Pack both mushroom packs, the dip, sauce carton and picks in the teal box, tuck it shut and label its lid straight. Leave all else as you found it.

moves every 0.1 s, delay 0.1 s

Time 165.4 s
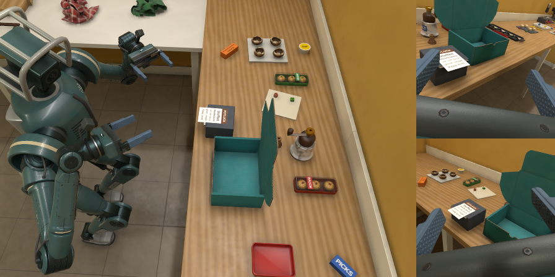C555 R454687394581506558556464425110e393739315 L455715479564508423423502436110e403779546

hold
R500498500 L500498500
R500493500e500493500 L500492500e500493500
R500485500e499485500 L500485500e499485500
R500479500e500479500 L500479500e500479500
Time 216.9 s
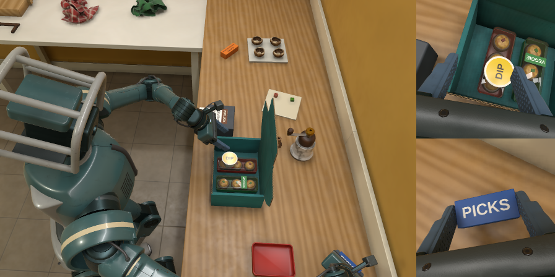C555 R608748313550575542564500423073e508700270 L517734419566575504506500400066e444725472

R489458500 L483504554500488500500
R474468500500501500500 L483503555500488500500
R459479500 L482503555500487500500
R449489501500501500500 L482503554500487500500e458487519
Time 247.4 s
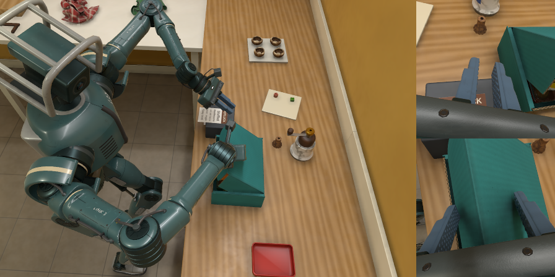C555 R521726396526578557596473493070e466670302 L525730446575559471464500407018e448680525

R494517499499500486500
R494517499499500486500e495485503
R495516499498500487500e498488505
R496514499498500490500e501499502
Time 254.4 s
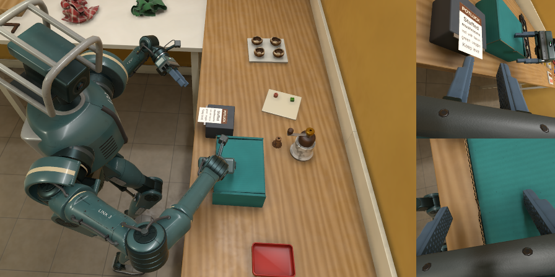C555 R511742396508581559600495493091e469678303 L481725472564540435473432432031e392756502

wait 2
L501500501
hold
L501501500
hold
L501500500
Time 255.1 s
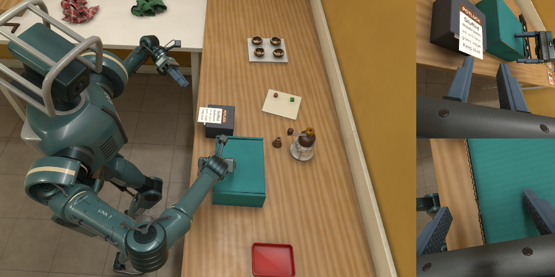C555 R511742396508581559600495493091e469678303 L481725472564540435473432432031e392756502

R500502500 L501500500499500501500
R500494500 L502503498497499502500
R501483500 L503506496494499503500
R502468499500501500500e494484498 L504510493490498505500
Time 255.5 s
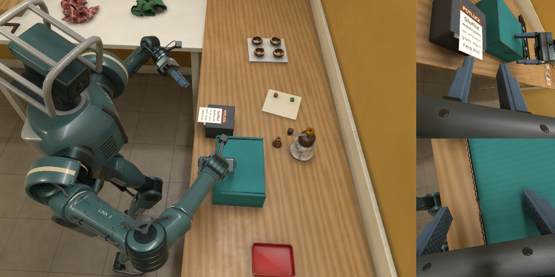C555 R512737396507581558600496493091e468677303 L482727471564538433476427436031e392757501

R505459495501502500472e492481497 L506512492486497507500
R515461486502506500500 L507514491484496509500
R526470475503510501460 L507515490484496509500
R533478468504513501460 L507515489484496509500
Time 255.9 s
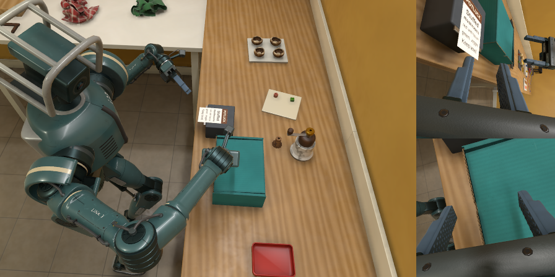C555 R519722389513579560598497482065e464671299 L485733467563530429490412454031e390760495

R535483466505514501460 L507515490483496509500
R534486467505514500460 L507515491483496509500
R530488470504513500460 L508515491484496508500
R523491477502509500460 L508515490484496508500
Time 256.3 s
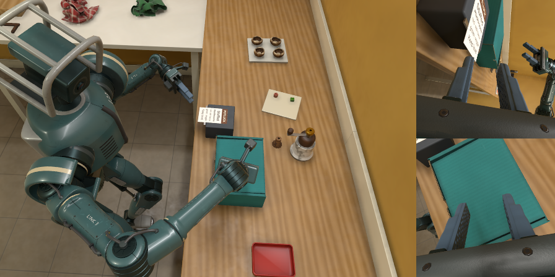C555 R533716375524575561593500463029e461673294 L488739463564521426504403477031e388763487

R515495485501506500466 L507514490484496509500
R507498493501503500500 L507513491486497508500
L508512491488498506496
L511508488492498504500
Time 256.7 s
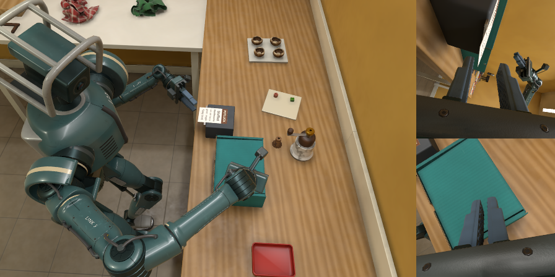C555 R535715372527574561592500460000e460673294 L491744459565513426515401495030e388765480

L513505485497499502492
L513503486
L511502488500500500500
L506501493
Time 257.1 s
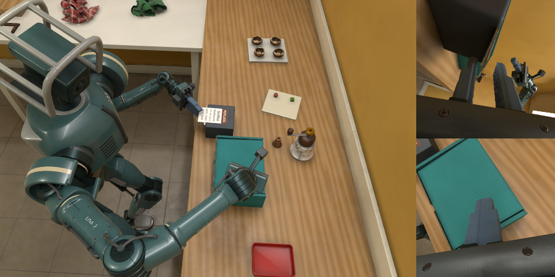C555 R535715372527574561592500460000e460673294 L496746454566512426517401498022e392767478

hold
L500500500
L500500500500500500478
hold
hold
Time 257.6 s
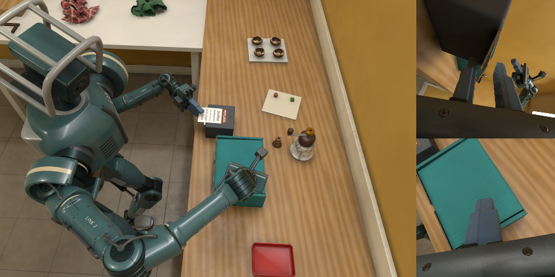C555 R535715372527574561592500460000e460673294 L496746453566512426517401498013e392767478

hold
hold
hold
hold
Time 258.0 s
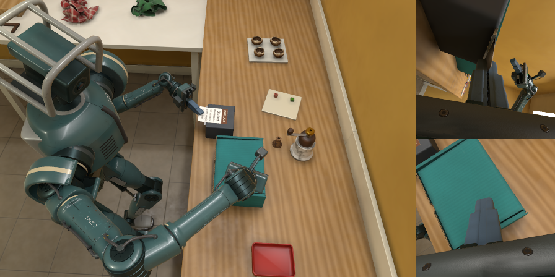C555 R535715372527574561592500460000e460673294 L496745453566512426516401498000e392767478

hold
L499493501e504501501
L499484501
L498475501
L496471501
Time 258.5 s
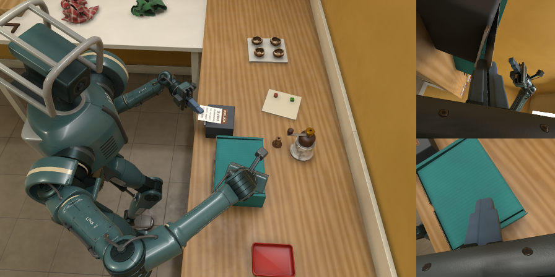C555 R535715372527574561592500460000e460673294 L496739453566512426517401498000e394767480

L493465500
L492461496
L501468479e521500508
L513481462500499501500e529505496
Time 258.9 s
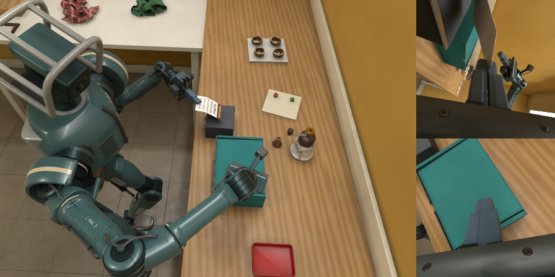C555 R535715372527574561592500460000e460673294 L493726451566513426517401498000e400766486

L521492451e532507486
L523498449500499500500e532508478
L524501448
L525502447500499500500
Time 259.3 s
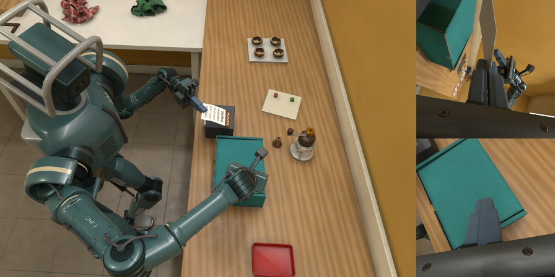C555 R535715372527574561592500460000e460673294 L503723428567513427517401499000e415770477

L525503447
L524502448500499500500
L522502450
L520502453
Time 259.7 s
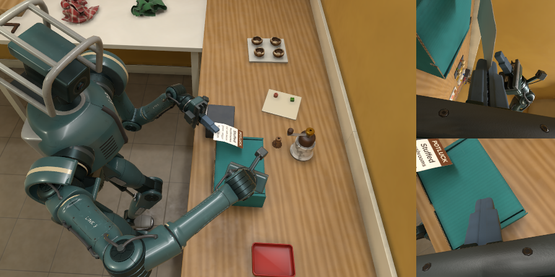C555 R535715372527574561592500460000e460673294 L513724407568512428517401499000e426770461

L516502464
L510502477501499500500
L505502489
hold
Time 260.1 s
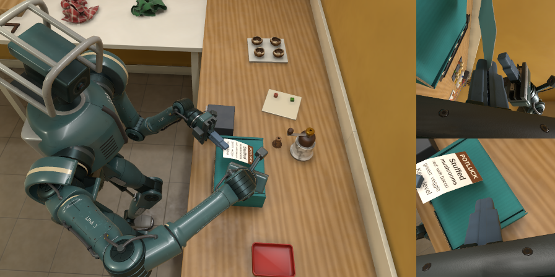C555 R535715372527574561592500460000e460673294 L518724396569513429517401499000e429769452

hold
L500500500
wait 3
L499500500
hold
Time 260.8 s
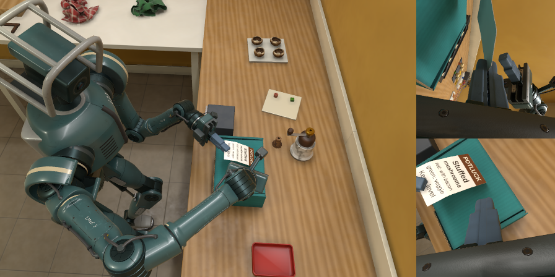C555 R535715372527574561592500460000e460673294 L518724396569513429517401499000e429769452

hold
hold
L500508499500501500500
R501501502 L499517498
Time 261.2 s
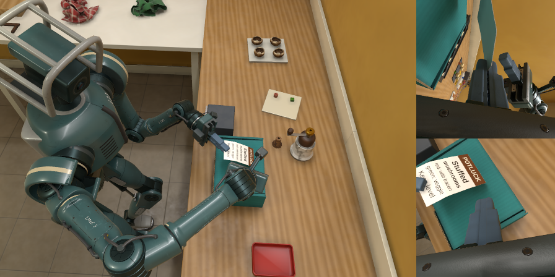C555 R535715372527574561592500460000e460673294 L518726396569513428517401499000e429769452

R502506508 L499521498500501500500
R502512516 L499521498500501500500
R504521527e513501516 L499519499
R505527535 L499517499
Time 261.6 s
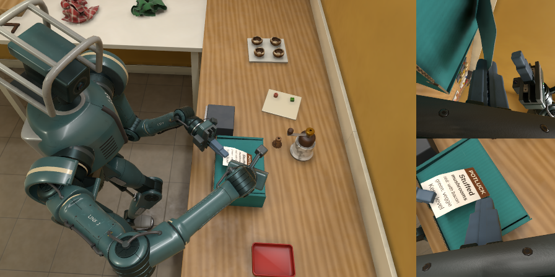C555 R537720379527574561592500460000e464674298 L517734395568513428517401499000e423771455

R506530538500501500500 L500515500
R505529535 L500512500
R503527525 L500507500
R502525513
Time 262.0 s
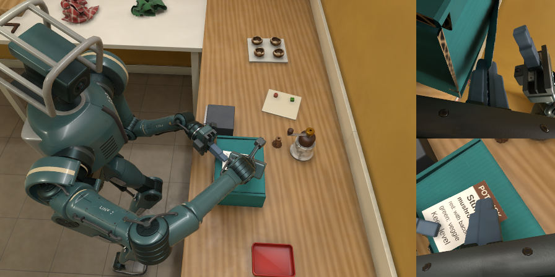C555 R539733393527574561591500459000e472677308 L517739395568513428517401499000e421771456

R501522504
R500517501
R500512500
R500509500
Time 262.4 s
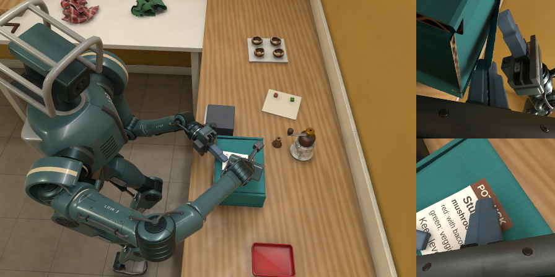C555 R539740394527574561591500459000e473681309 L517739395568513428517401498000e420771456

hold
R500505499
hold
hold
L500500500500500500510
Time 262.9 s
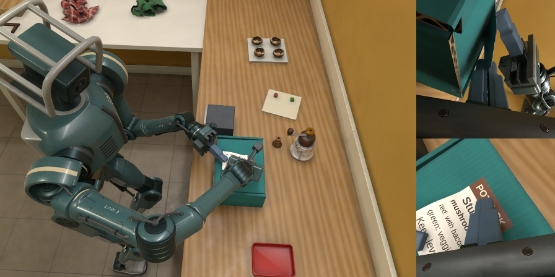C555 R539740394528574562591500459000e473681309 L517739395568513428517401498000e421771456

L500500500500500500509
hold
hold
Le503499509
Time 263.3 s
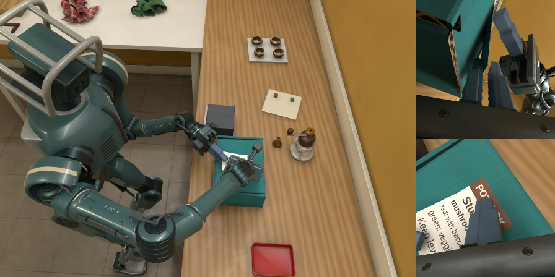C555 R539740394528574562591500459000e473681309 L517739395568513428517401498009e420771456

L501500500e508498521
Le511497527
Le512496528
Le511496526
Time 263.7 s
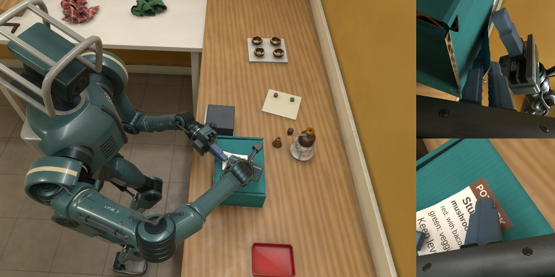C555 R539740394528574562591500459000e473681309 L517739395568513428517401498009e424770466

L497500501
L491500502
L487501502
L487500501
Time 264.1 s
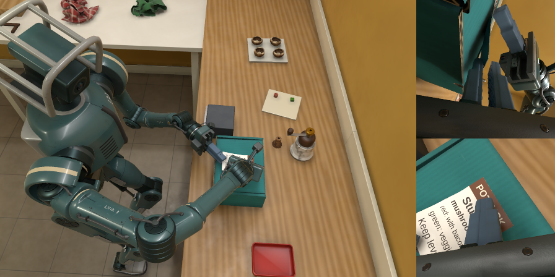C555 R539740394528574562591500459000e473681309 L513739395568513427517401499009e423770470

L486501500e488501503
L484501500
L483502500
L483504498500499500500
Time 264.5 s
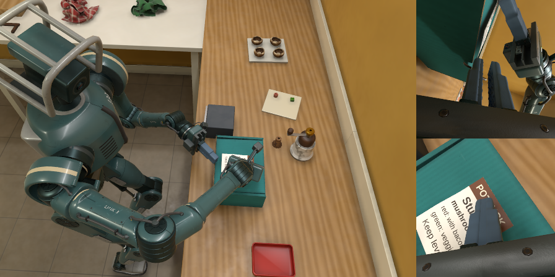C555 R539740394528574562591500459000e473681309 L506739395568513427517401499009e417771471

L490508493500498500500
L498511488500497500500
L503512487
L504510489501498500500
